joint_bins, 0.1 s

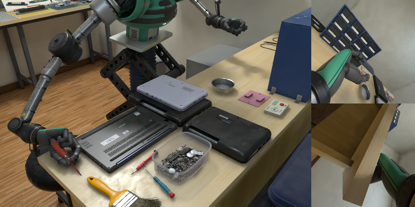R joints 147 136 -140 42 -17 82 -26, 204 -713 21, 87 -48 -11, 48 88 1, 7, tips 16 34 124, 24 57 125, 6 56 125, -10 44 56, -22 42 50. L joints -66 59 31 137 41 22 95, 363 211 207, 37 -93 -2, -93 -36 -3, 42, tips 15 -18 124, 23 -75 126, 6 -75 125, -10 -40 66, -21 -39 60. Torso joints 230. Base. Camera 765 -1092 584, -47 72 -51, 84 54 -2

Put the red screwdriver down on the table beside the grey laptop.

128 128 128 128 128 128 128 2 128 128 128 128 128 128 128 128 128 128 128 128 128 128 128 128 128 128 128 128 128 128 112 128 128 128 128 128 128 128 128 128 128 128 128 128 128 128 128 128 128 128
